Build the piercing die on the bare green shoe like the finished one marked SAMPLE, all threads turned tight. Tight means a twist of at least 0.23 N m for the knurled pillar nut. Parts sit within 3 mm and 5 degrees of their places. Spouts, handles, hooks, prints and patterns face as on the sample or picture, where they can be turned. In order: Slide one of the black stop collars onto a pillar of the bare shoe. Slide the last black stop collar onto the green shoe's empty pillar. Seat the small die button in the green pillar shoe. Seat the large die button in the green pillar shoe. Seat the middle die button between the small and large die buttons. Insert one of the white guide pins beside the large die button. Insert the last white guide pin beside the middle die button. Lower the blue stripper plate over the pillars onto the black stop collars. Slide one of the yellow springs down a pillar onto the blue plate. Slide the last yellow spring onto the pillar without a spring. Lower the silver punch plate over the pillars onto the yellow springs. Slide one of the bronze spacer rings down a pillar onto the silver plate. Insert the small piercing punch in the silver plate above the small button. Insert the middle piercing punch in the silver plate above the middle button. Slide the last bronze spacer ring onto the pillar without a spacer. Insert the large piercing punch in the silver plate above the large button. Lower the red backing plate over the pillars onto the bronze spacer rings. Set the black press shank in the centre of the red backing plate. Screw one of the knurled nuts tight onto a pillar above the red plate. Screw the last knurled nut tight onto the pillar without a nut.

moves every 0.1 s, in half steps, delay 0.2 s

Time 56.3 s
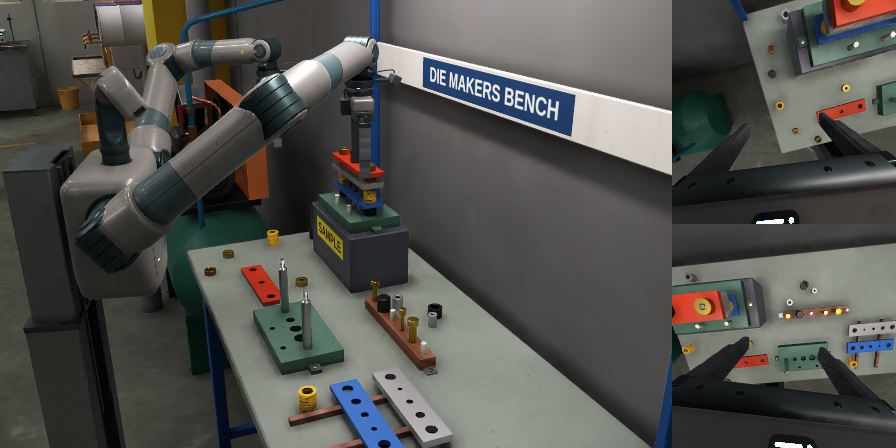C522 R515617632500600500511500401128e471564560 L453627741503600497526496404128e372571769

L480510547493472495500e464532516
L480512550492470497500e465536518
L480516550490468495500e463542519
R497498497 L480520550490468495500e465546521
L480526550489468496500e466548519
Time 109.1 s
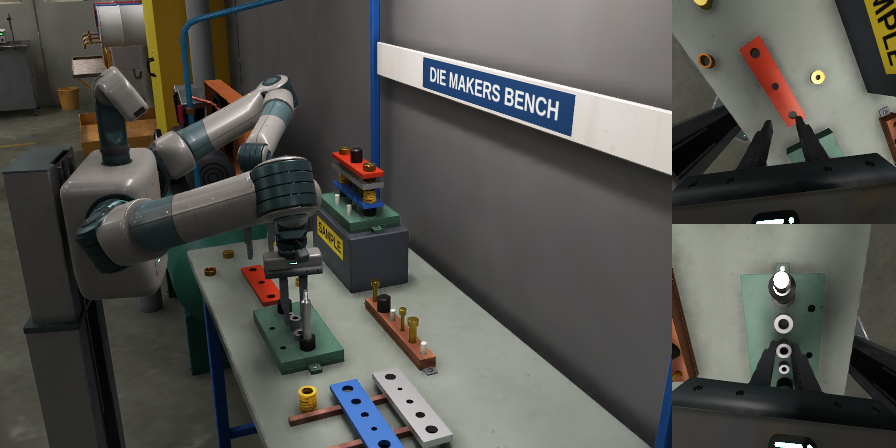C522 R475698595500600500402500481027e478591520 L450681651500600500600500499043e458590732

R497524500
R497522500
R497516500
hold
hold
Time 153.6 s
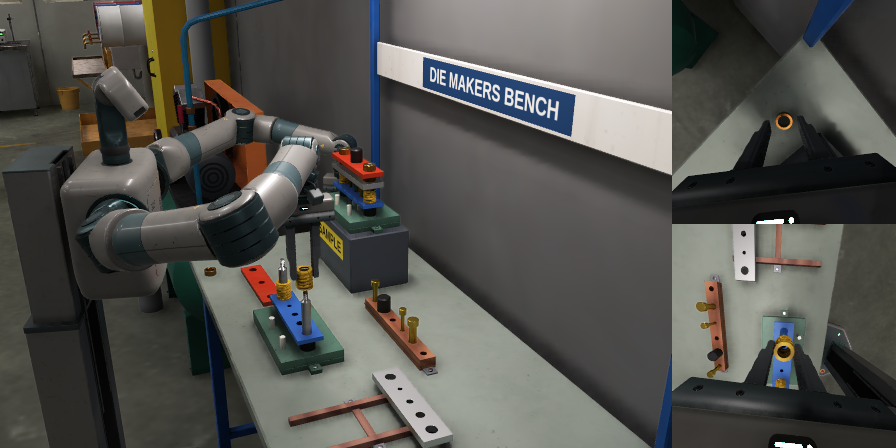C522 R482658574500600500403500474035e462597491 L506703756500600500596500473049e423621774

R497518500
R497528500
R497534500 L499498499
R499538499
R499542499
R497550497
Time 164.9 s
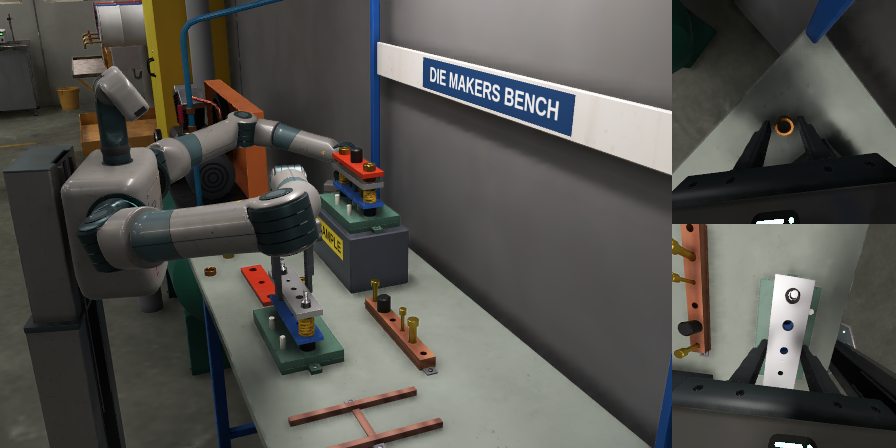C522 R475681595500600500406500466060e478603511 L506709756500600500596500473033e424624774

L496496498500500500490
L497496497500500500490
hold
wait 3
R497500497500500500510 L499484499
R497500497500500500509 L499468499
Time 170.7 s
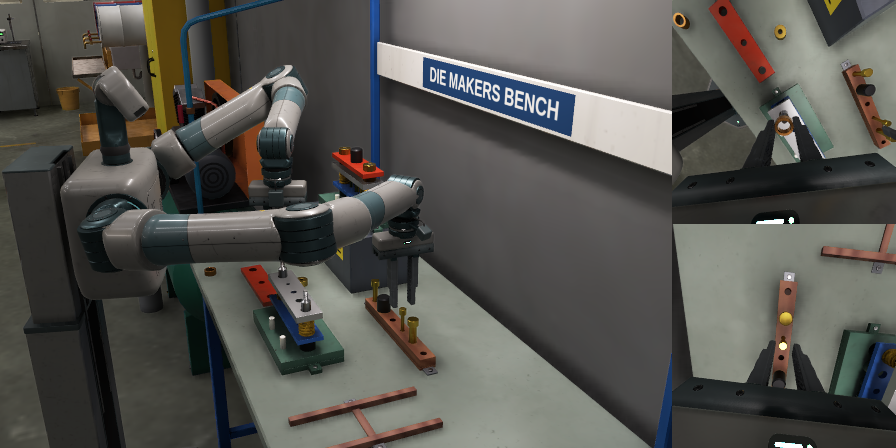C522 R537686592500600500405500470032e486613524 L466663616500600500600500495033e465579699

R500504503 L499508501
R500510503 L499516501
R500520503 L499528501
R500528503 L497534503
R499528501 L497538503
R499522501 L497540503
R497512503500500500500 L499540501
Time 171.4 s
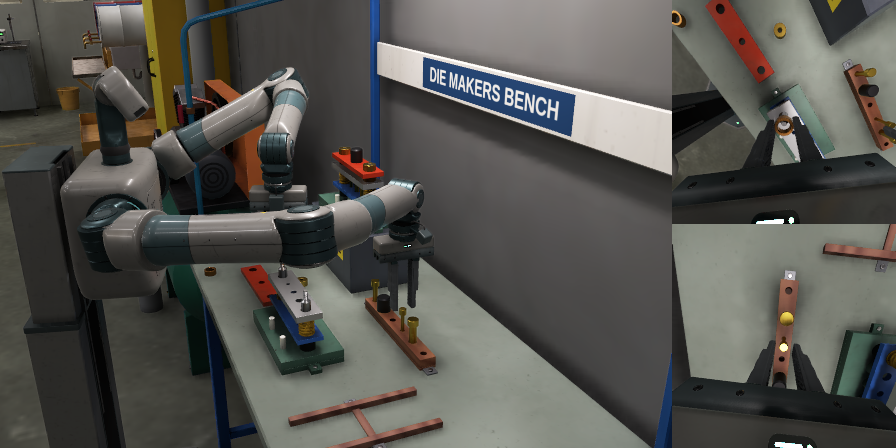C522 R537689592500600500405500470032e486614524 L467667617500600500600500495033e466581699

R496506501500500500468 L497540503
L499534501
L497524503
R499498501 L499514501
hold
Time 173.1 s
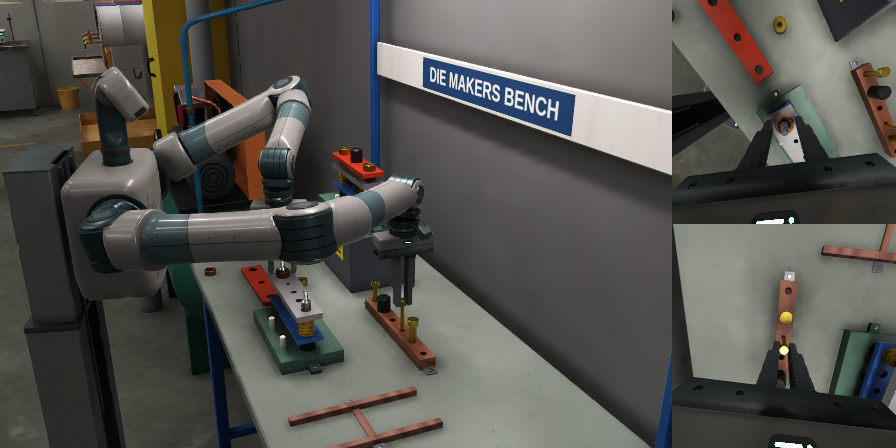C522 R536683593500600500405500470016e485610523 L467673618500600500600500495043e467583701

R382430524 L478498626
R371432526499502501500 L478522635500496500500e458524631
R365434526500504503500 L476536636e454532629
R365436526 L478540635e447538627
R365436526500504503500e482446497 L478542635501498501500e440544628
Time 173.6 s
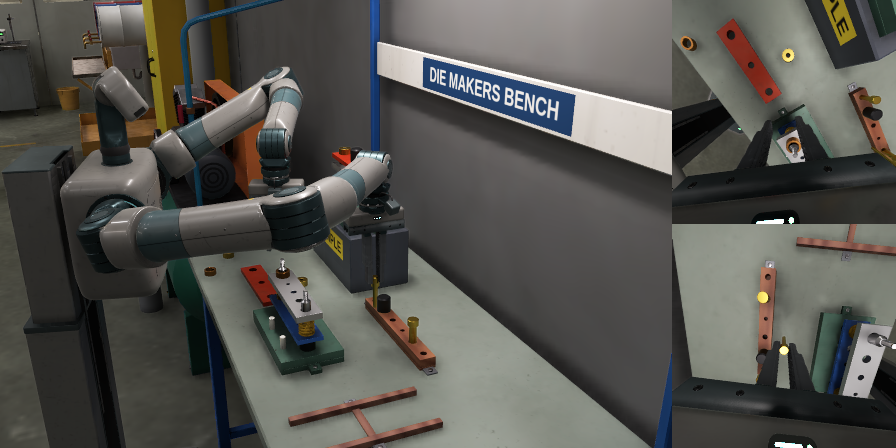C522 R518671596501600500404501471016e482603519 L464669636500600500600500496043e461583719

R365436526e481444503 L478542632501496501500
R364436527e482442510 L478538623
R364440527500502503500e484444515 L479534609
R371452523500504503500e486450520 L485526583501498499500
R384468520e489458521 L489518557
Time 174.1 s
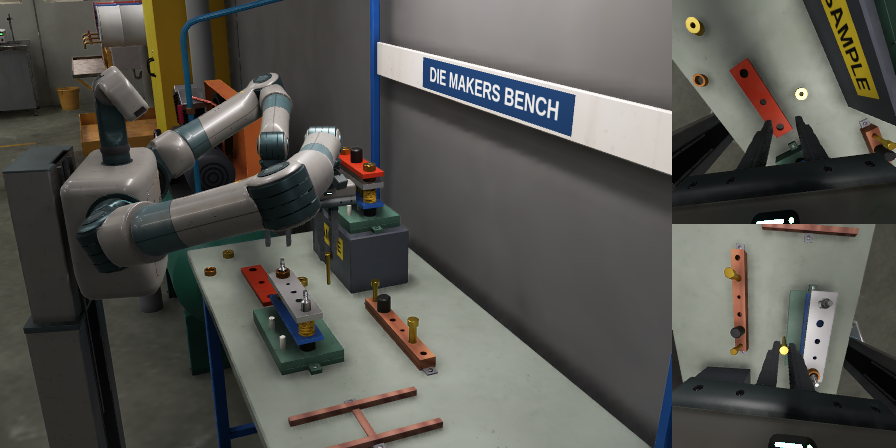C522 R492659602501600500404501473016e477592518 L460677663500600499600500498043e448591745

R417494512
R450514507 L496502514
R479520503
R492516499
L499498499
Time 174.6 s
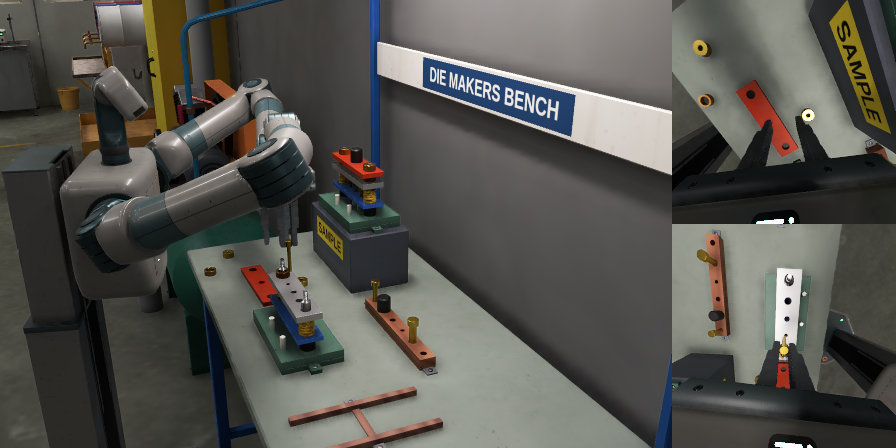C522 R471654606500600500403500475016e476585521 L458681675500600500600500499043e440596756

hold
hold
hold
hold
hold
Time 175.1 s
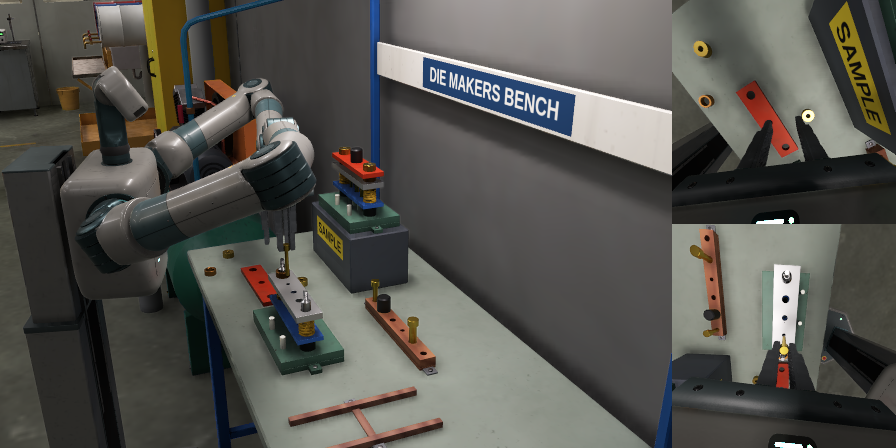C522 R471656606500600500403500475016e476585521 L458681675500600500600500499043e440596756

hold
L499498496
R497500497
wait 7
R497508500
R497518500
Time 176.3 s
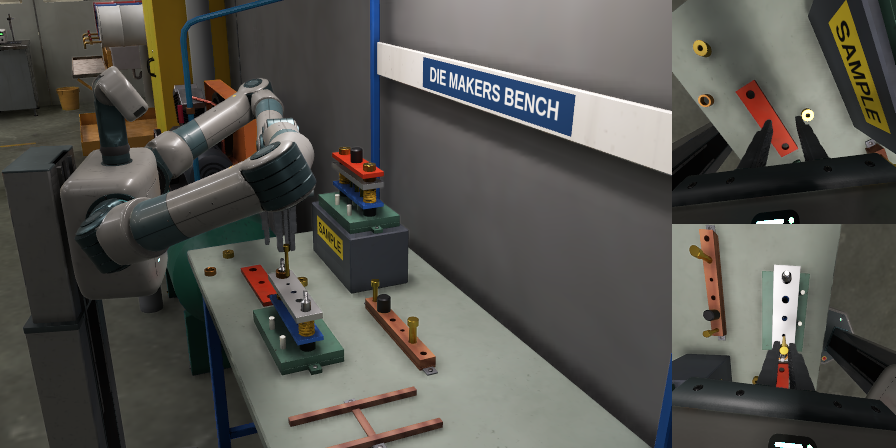C522 R471656605500600500403500475016e476585521 L459681675500600500600500499043e440596756

R497526500
R497528500
R497526500
R499522499
R499514499
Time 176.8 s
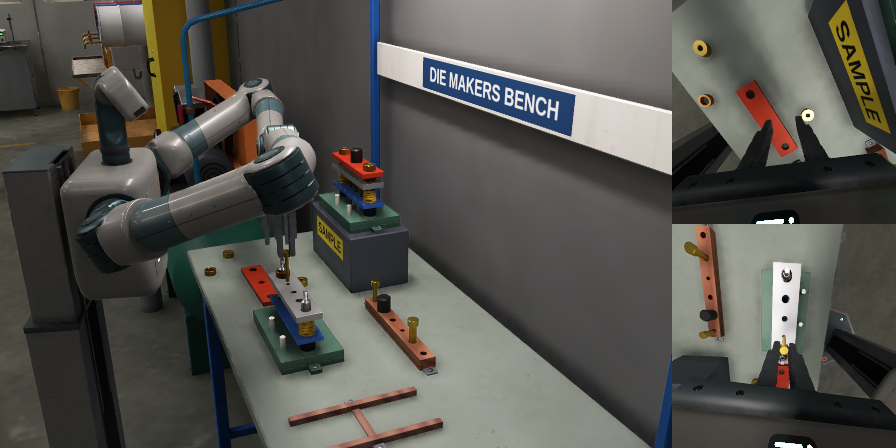C522 R471661606500600500403500475016e477588521 L459681675500600500600500499043e440596756

hold
hold
hold
hold
R497508500
R497520500
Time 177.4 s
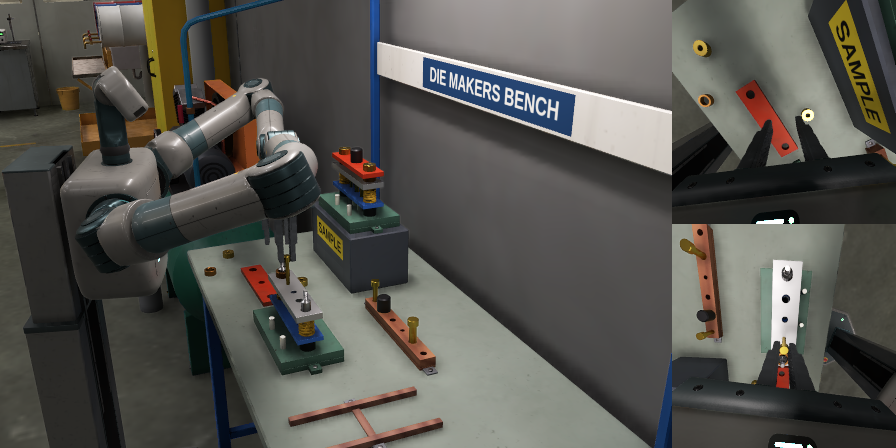C522 R471663606500600500403500475016e478589521 L459681675500600500600500499043e440596756

R497536500
R497546500
R497554500e512526505
R496556498e512530505
R499548499
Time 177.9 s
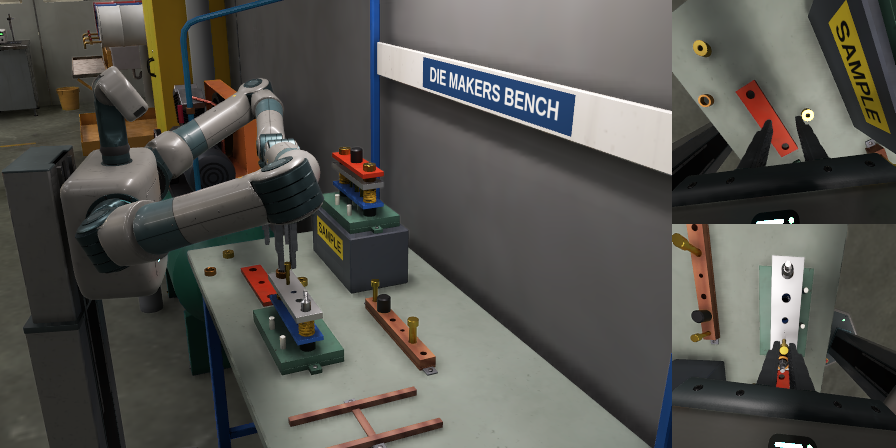C522 R471670606499600500403499475016e480593522 L459681675500600500600500499043e440596756

R496538498
R499524499
hold
hold
hold
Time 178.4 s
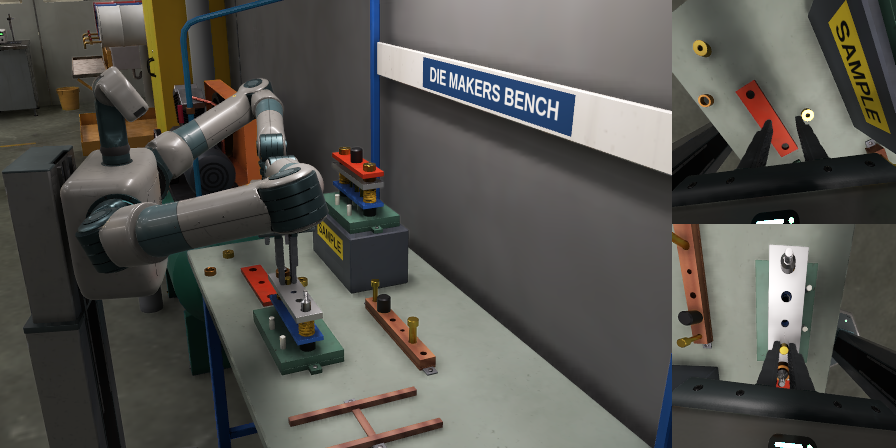C522 R471677606500600500403500475016e481597523 L459681675500600500600500499043e440596756

hold
hold
R497500500500500500510
hold
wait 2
R499492499
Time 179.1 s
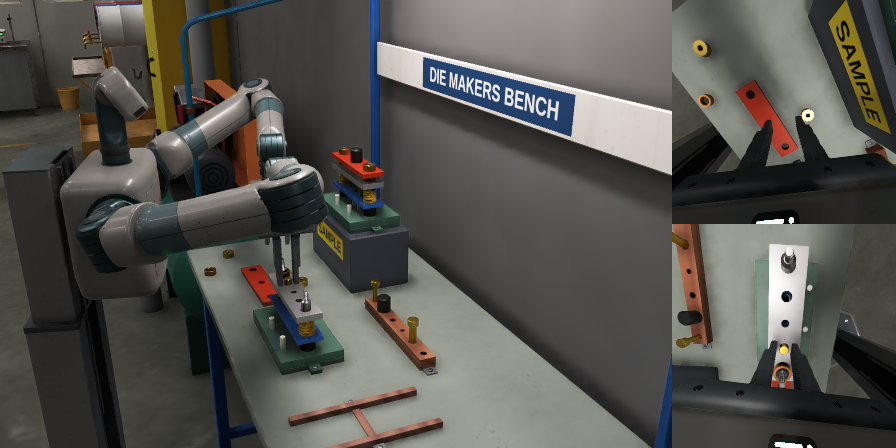C522 R471678606500600500403500475026e481597523 L459681675500600500600500499043e440596756

R499482499
R505462503
R516440512
R539438532
R566460554e511484549
R588492572500502500500
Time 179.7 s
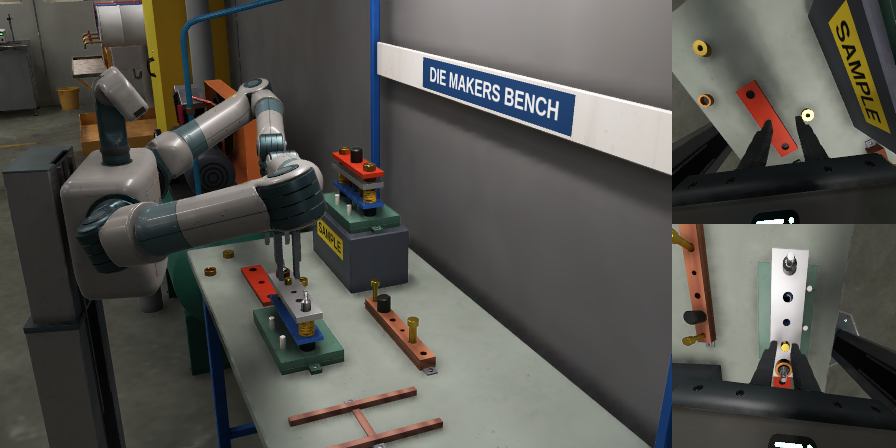C522 R472671607500600500403500475026e480594524 L459681675500600500600500499043e440596756

R600522580 L500500500
R603540583
R604550581500502497500
R599550578
R592546571
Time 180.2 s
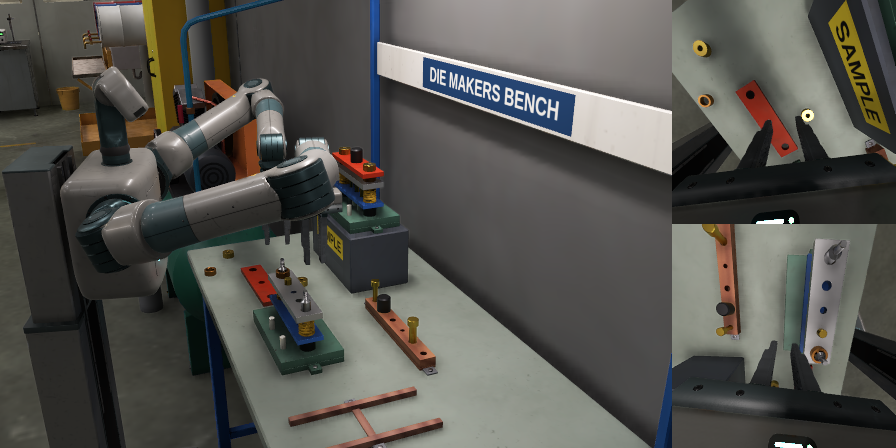C522 R490672621499600499403499476026e486598539 L459681675500600500600500499043e440596756

R576538558
R556528542e511522549
R534518526
hold
hold
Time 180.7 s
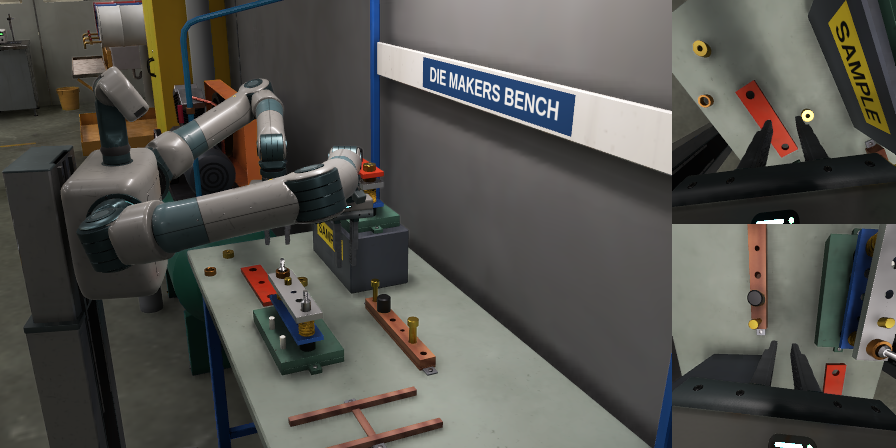C522 R507680634499600499403499476026e490604552 L459681675500600500600500499043e440596756

hold
hold
hold
B499493504
B497482510
B496469517
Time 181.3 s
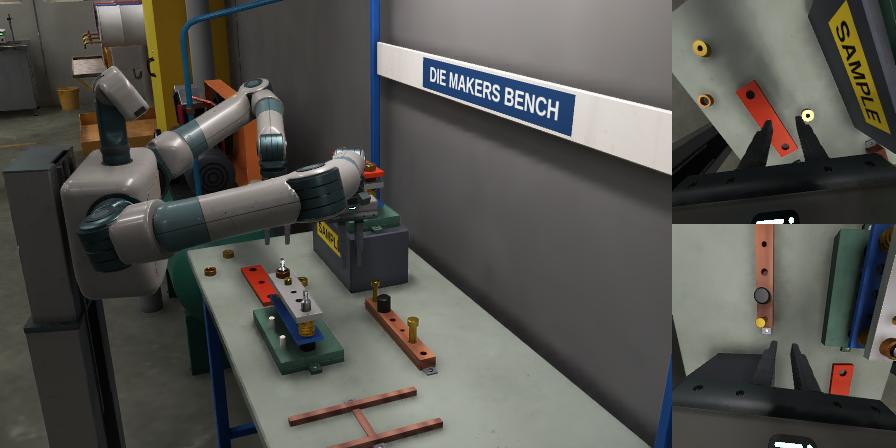C522 R508681635500600500403500476026e490604553 L459681675500600500600500499043e440596756

B494457522
B493447527
B492441531
B493437534
B492437534
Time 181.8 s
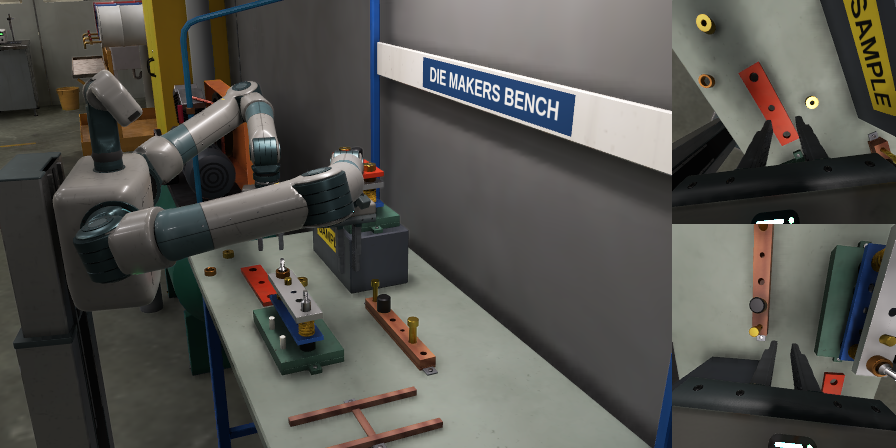C522 R506681625500600500405500469026e496604539 L454681661500600500600500507043e428596737

B493439533
B493444530
B494451527
B494461521
B496472515
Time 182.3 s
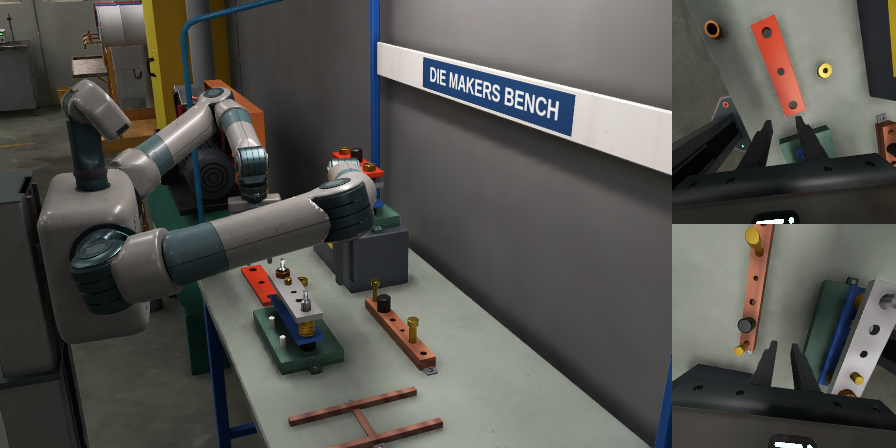C522 R505681610500600500409500458026e504604525 L449681639500600500598500519043e414596713

B498485508
hold
hold
hold
hold
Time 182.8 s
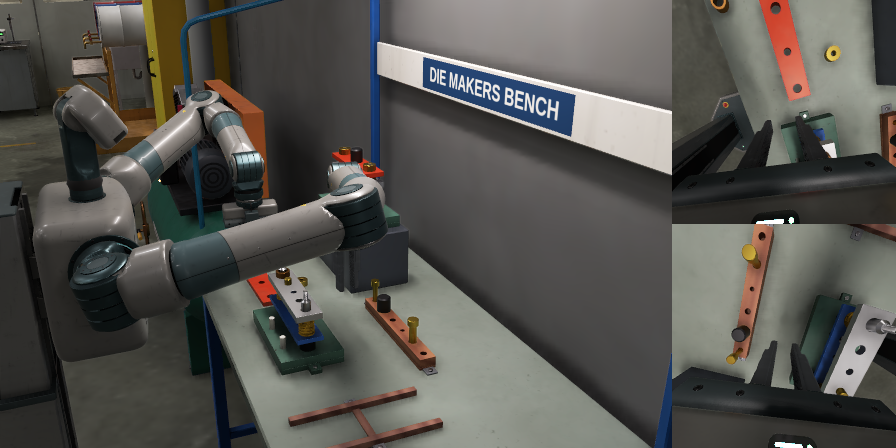C522 R505681605500600500411500454026e507604521 L448681632500600500597500523043e411596706

hold
hold
hold
hold
hold
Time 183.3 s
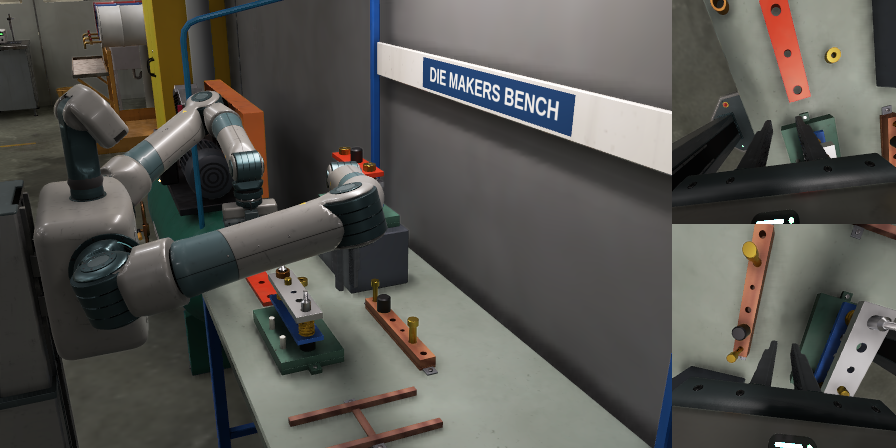C522 R505681605500600500411500454026e507604521 L447681632500600500597500523043e411596706

R505498506500500500511 L493500507500500500506
R513496518 L486504518
R529494539 L474510539
R543494564 L462514563
R559494584500498500500 L450520585e393540555
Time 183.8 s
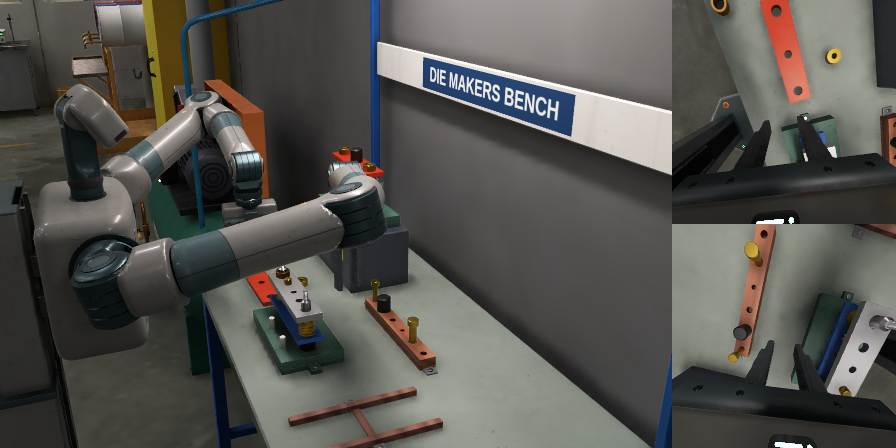C522 R506681607500600500411500454037e507604524 L446682634500600500597500523049e407597709

R568496598 L440524601e369548557
R567504593501498499500 L434528609e354558555
R558514580 L431528612e346562546
R539524553 L430528611
R524528527 L428528609
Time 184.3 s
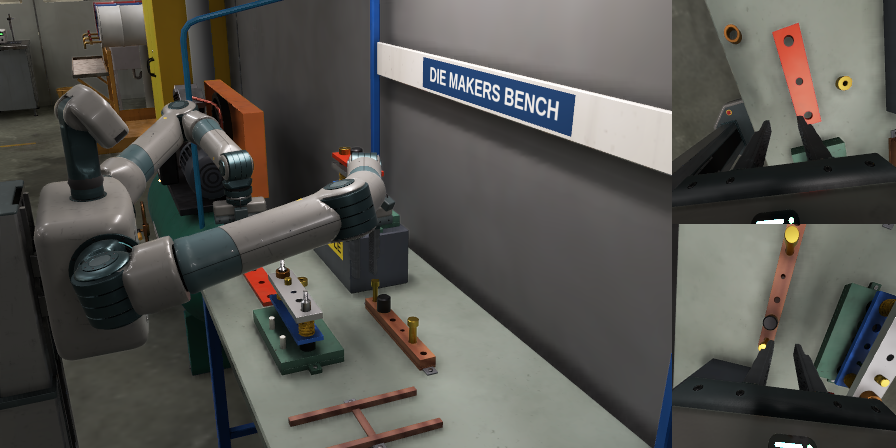C522 R517680622499600499412499453037e503608539 L438686650500600499597500523049e388605718

R511524509 L423528606
L417528603
L411528598
R499500499 L408530589503498500500
L416536574
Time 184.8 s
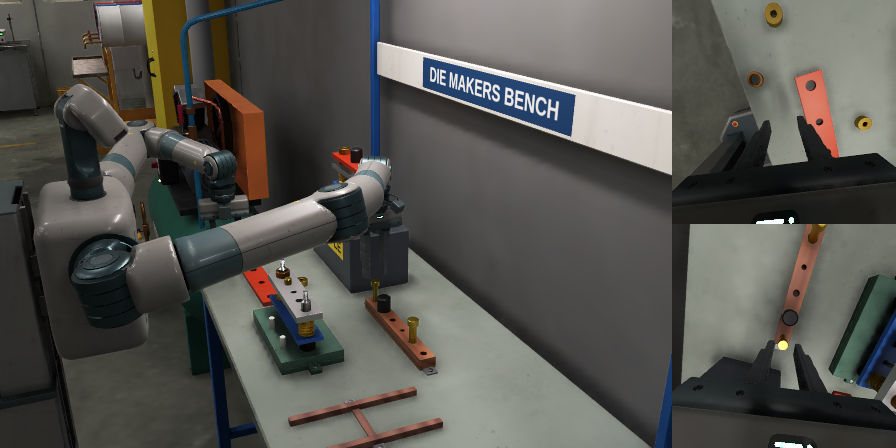C522 R523685630500600500412500453037e501612547 L423692673501600499597500523049e354619723

L431542555
L455542534
L475536517501500501500
L491526505
L497514500
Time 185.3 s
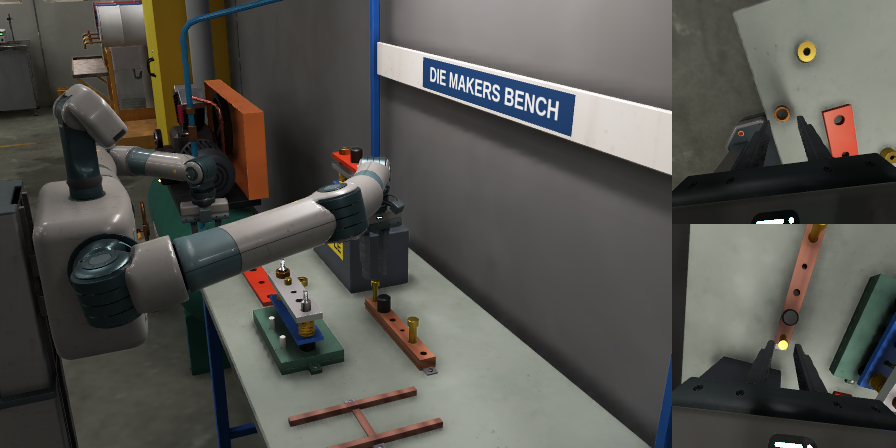C522 R523686630500600500412500453037e501613547 L407700688501600500597499523049e327632718

hold
R497498497 L499500499
hold
hold
hold
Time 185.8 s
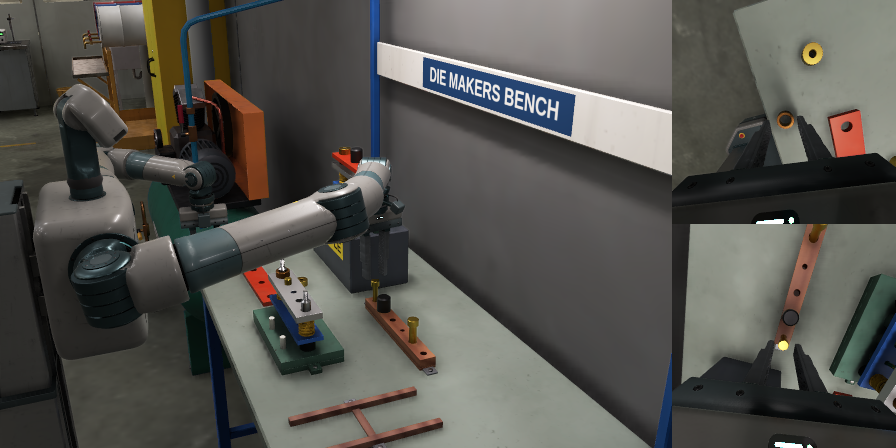C522 R523686630500600500412500453037e501613547 L407703689500600500597500523049e327632717

hold
hold
R499498496
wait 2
R499504496
R500510497
R500520497
R500528497
R500528497
R499522499
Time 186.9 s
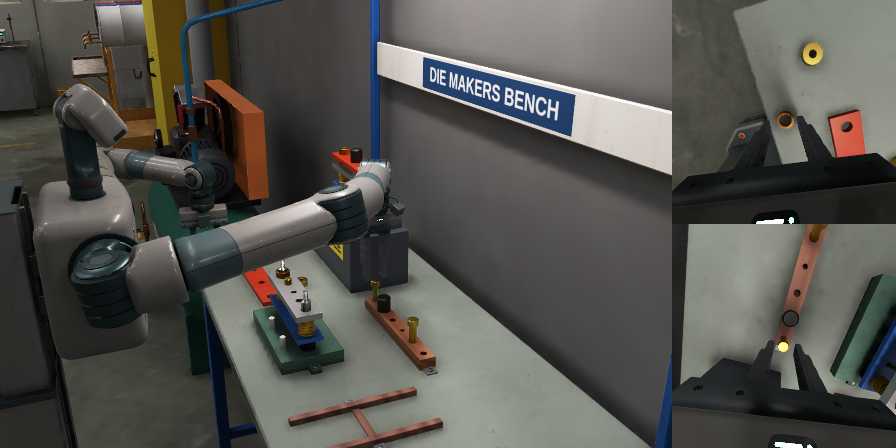C522 R523688630500600500412500453037e501614547 L407703689500600500597500523049e327632717

R499512499
hold
hold
R499500496500500500463
hold
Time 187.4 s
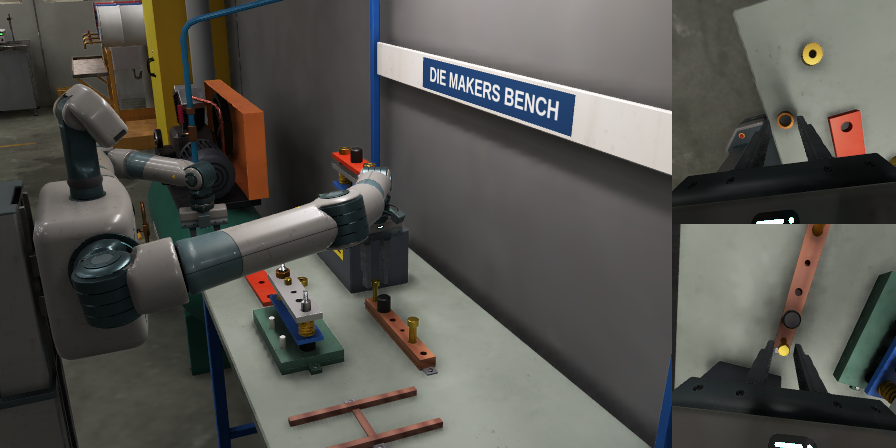C522 R523692630500600500412500453037e501616547 L407703689500600500597500523049e327632717

hold
hold
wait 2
R499488499
R499476499
R499458499
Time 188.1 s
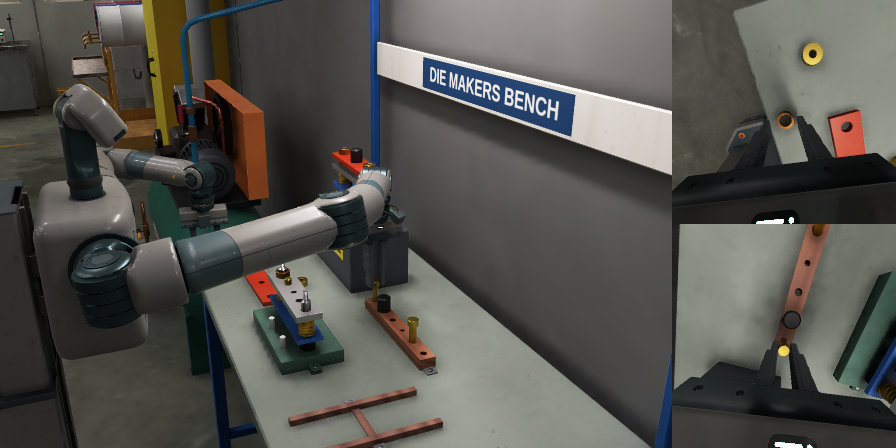C522 R523692629500600500412500453020e501616547 L407703689500600500597500523049e327632717

R496448496
R488440489
R474440480
R453436465
R434430449
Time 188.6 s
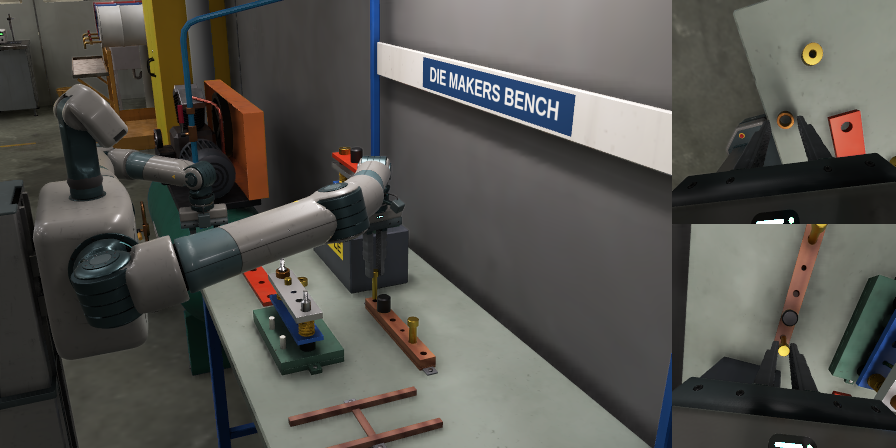C522 R522682629500600500412500453020e501611546 L407703689500600500597500523049e327632717

R415430437500498500500
R405428429
R398430424e504440432
R397432423e498440435
R395432424e495442440
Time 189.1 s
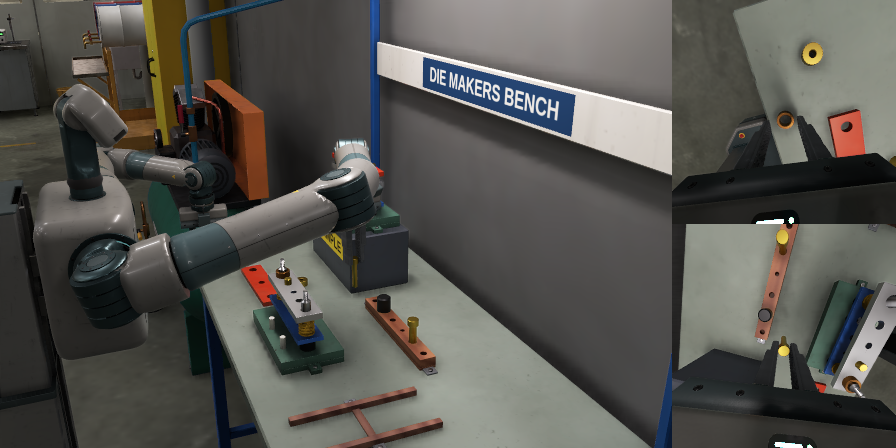C522 R506669617501600500412501452020e503599532 L407703689500600500597500523049e327632717

R395434424e492444443
R395434424
R397440423
R405452429
R416472438499498501500
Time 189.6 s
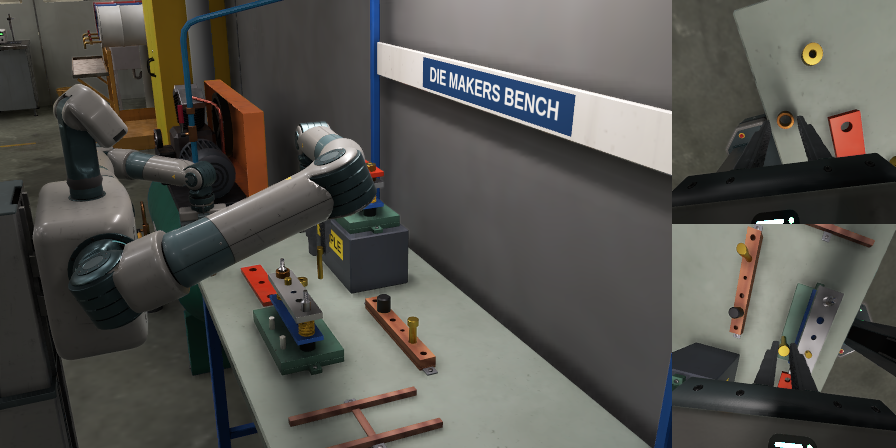C522 R486656603501600500412501452020e502587519 L407703689500600500597500523049e327632717

R443496457
R467514475
R485518489
R495514494
R497506497
